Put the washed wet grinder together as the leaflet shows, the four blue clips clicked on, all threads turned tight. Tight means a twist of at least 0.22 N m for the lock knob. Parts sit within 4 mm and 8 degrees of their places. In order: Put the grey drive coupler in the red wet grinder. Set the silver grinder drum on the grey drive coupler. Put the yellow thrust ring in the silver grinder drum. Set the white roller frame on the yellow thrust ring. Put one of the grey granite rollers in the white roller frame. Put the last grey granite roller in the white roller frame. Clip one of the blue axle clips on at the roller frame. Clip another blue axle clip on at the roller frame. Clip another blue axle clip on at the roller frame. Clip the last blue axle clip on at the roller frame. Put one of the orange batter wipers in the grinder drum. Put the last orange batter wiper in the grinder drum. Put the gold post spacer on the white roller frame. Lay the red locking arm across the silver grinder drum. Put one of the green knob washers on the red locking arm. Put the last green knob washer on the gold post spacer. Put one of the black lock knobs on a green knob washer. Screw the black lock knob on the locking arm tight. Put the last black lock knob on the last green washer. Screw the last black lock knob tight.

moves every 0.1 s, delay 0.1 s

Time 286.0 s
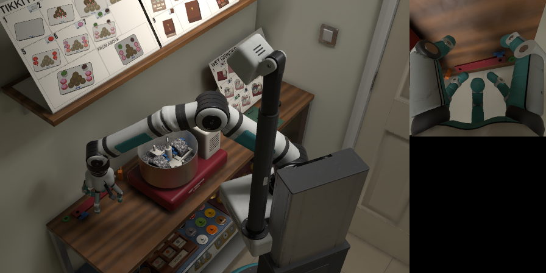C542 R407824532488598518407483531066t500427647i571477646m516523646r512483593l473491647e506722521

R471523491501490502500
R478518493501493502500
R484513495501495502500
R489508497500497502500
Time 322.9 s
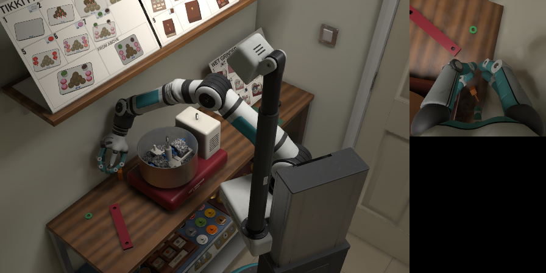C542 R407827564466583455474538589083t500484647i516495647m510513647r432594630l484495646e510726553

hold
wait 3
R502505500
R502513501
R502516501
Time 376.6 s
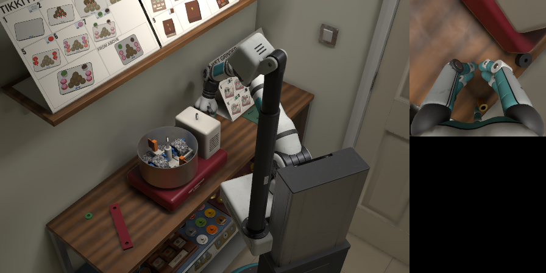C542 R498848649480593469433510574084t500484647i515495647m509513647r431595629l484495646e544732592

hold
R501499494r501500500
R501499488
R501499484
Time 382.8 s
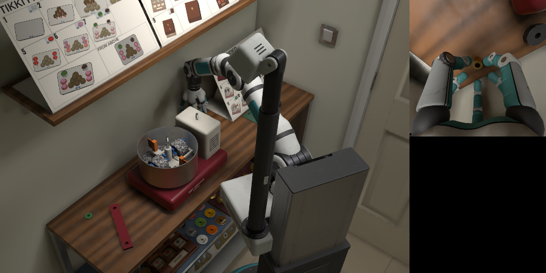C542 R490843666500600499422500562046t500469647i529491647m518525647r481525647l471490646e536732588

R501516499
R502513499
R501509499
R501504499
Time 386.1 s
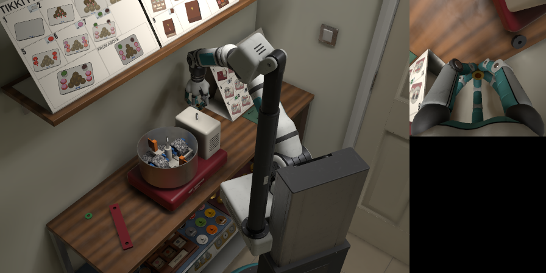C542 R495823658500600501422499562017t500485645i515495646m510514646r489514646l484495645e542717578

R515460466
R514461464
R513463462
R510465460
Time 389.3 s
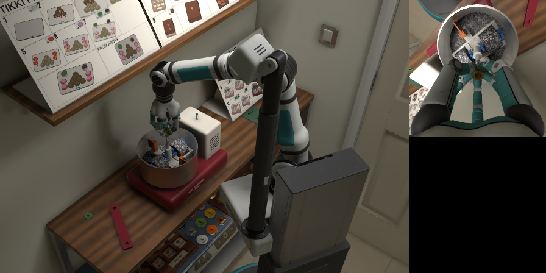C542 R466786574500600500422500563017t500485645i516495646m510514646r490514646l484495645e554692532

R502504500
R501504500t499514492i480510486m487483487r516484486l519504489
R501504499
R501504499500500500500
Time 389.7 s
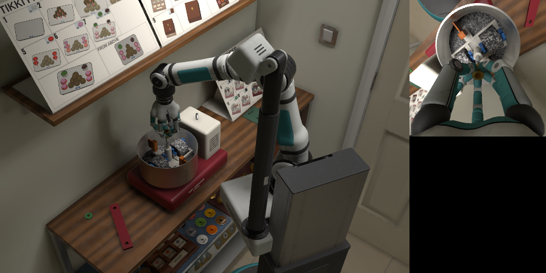C542 R466788574500600500422500563017t500485645i516495646m510514646r489514646l484495645e554692532

R502504500
R502504500
R502504500
R501505499
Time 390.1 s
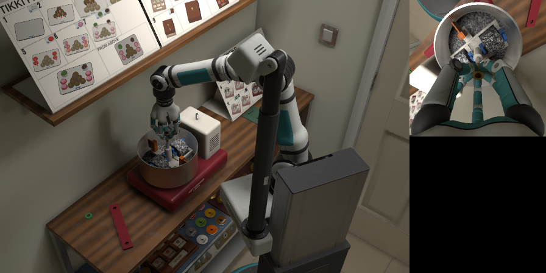C542 R467790574500600500422500563017t500485645i516495646m510514646r489514646l484495645e553692533

R501505499
R501505500
R502504500
R502504500
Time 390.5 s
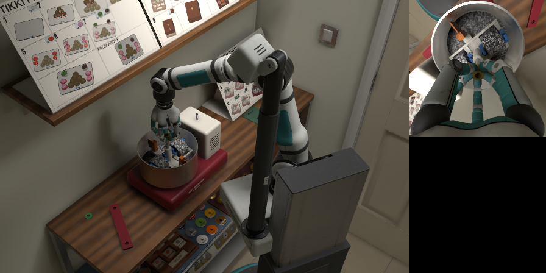C542 R466793574500600500422500563017t500485645i516495646m510514646r489514646l484495645e552693533

R501504499
R501504499
R501504500
R501504500
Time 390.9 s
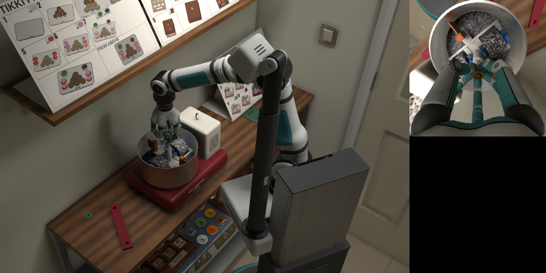C542 R466796574500600500422500563017t500485645i516495646m510514646r489514646l484495645e551693533

R502504499
R502505499
R501505500
R501504500
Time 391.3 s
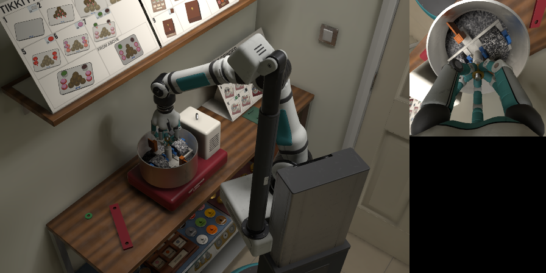C542 R467798574500600500422500563017t500485645i516495646m510514646r489514646l484495645e551693534

R501504500t499514492m488482487r517484486
R502505499
R502505499
R501504500
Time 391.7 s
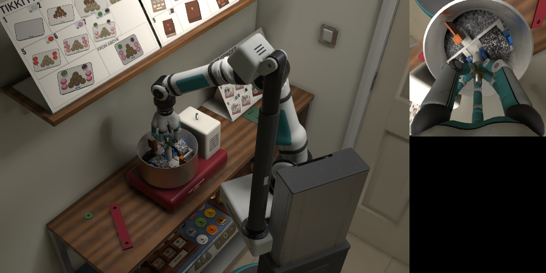C542 R467800574500600500422500563017t500485645i516495646m510514646r490514646l484495645e550693534

R501504500
R501504500
R501503499
hold
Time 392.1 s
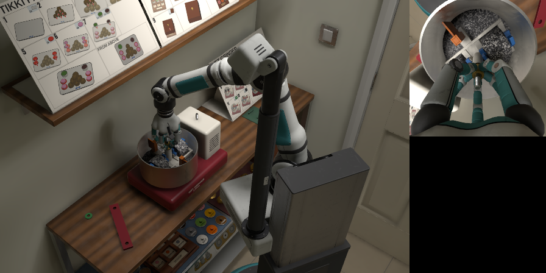C542 R466803574500600500422500563017t500485645i516495646m510514646r490514646l484495645e549694535

hold
Rt499509495i491506495m492488492r511490492l508501496
Rt499490504i511499504m502502501r501504501l492496504
Rt500459508i556483506m519526506r483527507l442480506
Rt500437504i580474494m533545505r468545505l417473493
Rt500446499i579472479m533546502r465544501l421475480
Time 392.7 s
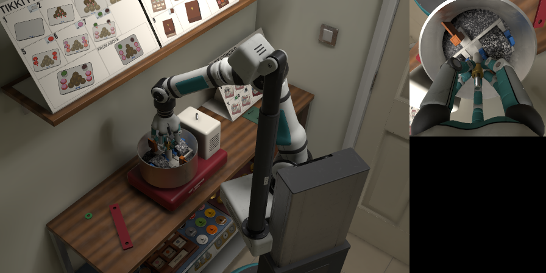C542 R466803574500600500422500563036t500471651i531492652m514519648r487521649l469489652e549694535

R502499500t500469495r476529496
Rt500483495m515521494r484520494
Ri510497492l490497492
Rt500493498r495507497
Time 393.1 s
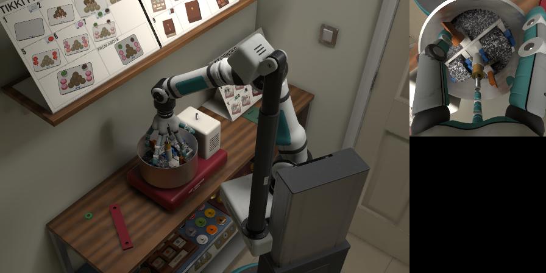C542 R467803574500600500422500563148t500415649i608465633m547565650r452566650l393465634e549694535

hold
R501493500t500509499m499498499r502498499
R501483500t500513500m496495500r504495500
R502474499t500511499m495493499r505493499
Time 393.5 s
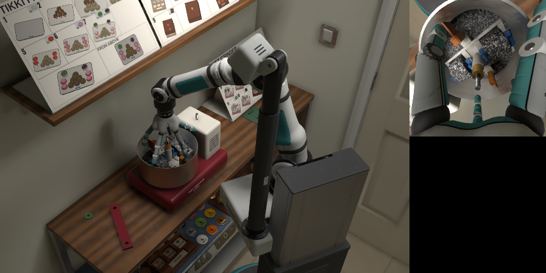C542 R466802574500600500422500563158t500411647i613463629m552572647r448571647l388463630e549694535

R502468499t500508500m494492500r506492500
R499469496500499500500t500507500m494492500r506492500
R495474491500497500500m494491500r506492500
R487484482500494500500t500505500m494491500r506491500
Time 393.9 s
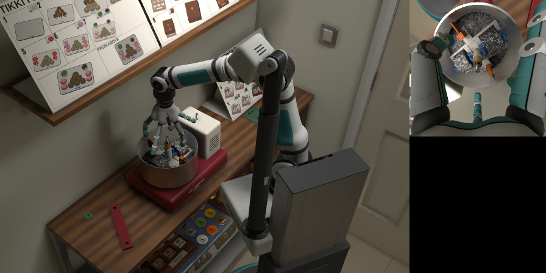C542 R466790573500600500422500562136t500426647i613463629m545562647r455562647l387463629e553692532

R477494471500489500500t500505500m494491500r507491500
R472502465500485500500t500506500m494491500r507491500
R470507464500483500500t500507500m493491500r507491500
R470509466499482500500t500507500m493491500r507491500
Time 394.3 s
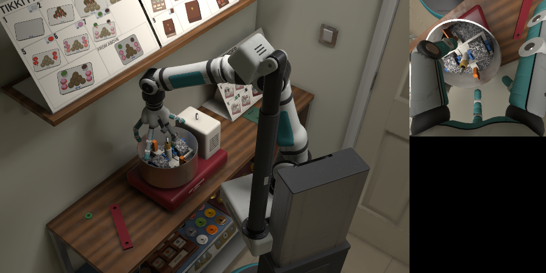C542 R457787562500600500413500550113t500432647i613463629m537551647r463551647l387463629e549693531

R471511468499481500500t500508500m493491500r507491500
R473513469500481501500t500508500m493491500r507490500
R474515469500482501500t500508500m493491497r507490497
R474518469500482501500t500509500m493490493r507490492
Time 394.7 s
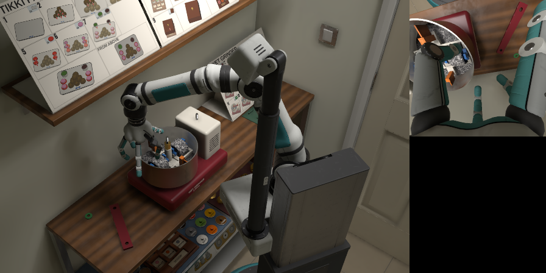C542 R443792548501600500403500523089t500442647i613463629m529540647r471540647l387463629e539697529

R473523469499481501500t500510500m493491490r506491489
R475529470499482500500t500510498m495493491r503496494
R479536471500483500500t500510494r502497494
R483542473500485501500t500511490m498497495r502497495
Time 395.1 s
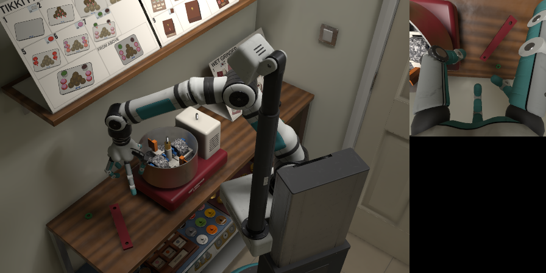C542 R431802534501600500400501495061t500454646i613463629m520528637r479529637l387463629e526703526

R488546477500487501500t500511488
R492548481500488501500t500508496m499498498r502498499
R494549484499490501500t500507499i498501502m496494496r504494496l502501502
R496546487499492501500t500498501i500500499m500501500r499500500l500500499
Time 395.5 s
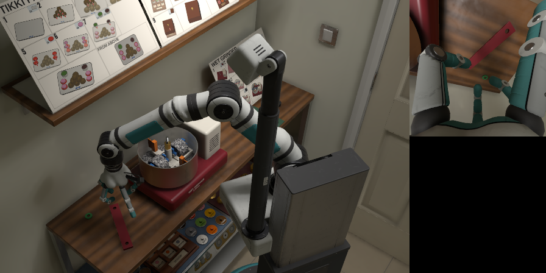C542 R425820525501600501403501476048t500467635i613463629m518525633r481526632l387463629e515712523

R498540489500493501500t500499497i500500499m501501501r499501501l500500499
R499532491500495501500t500498498m502503502r498503502
R500524493500496501500t500500498
R501517495t500500499i500500501l500500501
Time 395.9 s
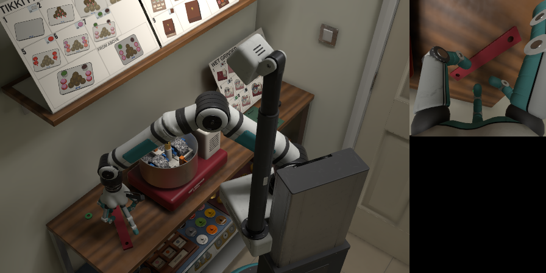C542 R423841519500600500407500464046t500468634i612464629m518525632r482525632l388464629e507720521

R501511497500499500500
R501506498i500500501l500500501
hold
hold
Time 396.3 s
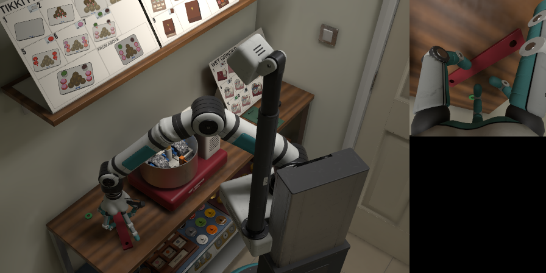C542 R423847517500600500408500461047t500468633i613464629m518525633r481525633l387463629e505723520

Ri501499499l499500499
hold
hold
Ri501500499l498499498
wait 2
R500507501
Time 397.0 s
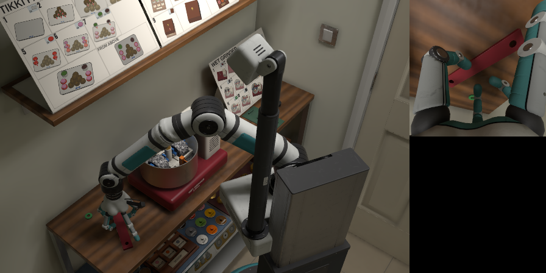C542 R423847517500600500408500461047t500468633i612464630m518525633r481525633l388463630e505723520

R500514501
R501517501
R501516501
R501513500
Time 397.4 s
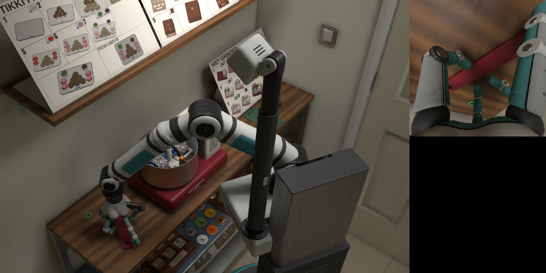C542 R423853517500600500408500461047t500468633i611464631m518525633r481525633l387463629e503726520

R501508500
R501504500
hold
hold
